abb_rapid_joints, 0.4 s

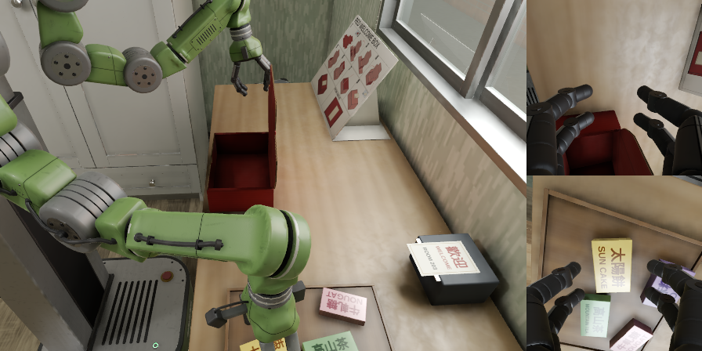R joints 25 -6 62 53 126 140 -7, 479 -385 69, -1 0 -100, -30 95 0, 75, tips 18 -46 147, 18 46 147, -18 46 147, -18 -46 147. L joints 25 -15 71 67 73 -151 -140, 492 343 159, 22 -8 -97, 97 -3 22, 50, tips 19 33 147, 18 -33 147, -18 -33 147, -18 33 147. Torso joints 642. Base. Camera 454 -647 646, 5 76 -65, 100 -6 0
T_ROB_R: MoveAbsJ [25.3,-6.4,62.3,52.9,126.0,140.2,-6.8], vmax, fine, tool0;
T_ROB_R: g_MoveTo 75.4;
T_ROB_R: Set_thumb [18.1,-45.7,146.8];
T_ROB_R: Set_index [18.4,45.7,146.9];
T_ROB_R: Set_middle [-18.4,45.7,146.9];
T_ROB_R: Set_ring [-18.4,-45.7,146.9];
T_ROB_L: MoveAbsJ [24.9,-14.6,71.5,67.1,72.6,-150.7,-139.8], vmax, fine, tool0;
T_ROB_L: g_MoveTo 50.3;
T_ROB_L: Set_thumb [18.6,33.5,146.7];
T_ROB_L: Set_index [18.4,-32.8,146.8];
T_ROB_L: Set_middle [-18.4,-32.7,146.7];
T_ROB_L: Set_ring [-18.4,32.6,146.7];
Set_torso [642.1];
Set_base [0.0,0.0,0.0];

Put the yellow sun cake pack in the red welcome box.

T_ROB_R: MoveAbsJ [25.3,-4.8,53.5,55.6,132.2,131.4,-0.6], vmax, fine, tool0;
T_ROB_R: g_MoveTo 75.5;
T_ROB_R: Set_index [18.4,46.1,146.9];
T_ROB_R: Set_middle [-18.4,45.7,147.3];
T_ROB_R: Set_ring [-18.4,-46.0,146.9];
T_ROB_L: MoveAbsJ [24.9,-14.6,71.5,67.1,72.6,-150.8,-139.8], vmax, fine, tool0;
T_ROB_L: g_MoveTo 50.6;
T_ROB_L: Set_thumb [18.6,33.3,146.7];
T_ROB_L: Set_index [18.4,-33.1,147.1];
T_ROB_L: Set_middle [-18.4,-33.1,147.0];
T_ROB_L: Set_ring [-18.4,33.0,146.9];
Set_base [0.1,0.0,0.0];
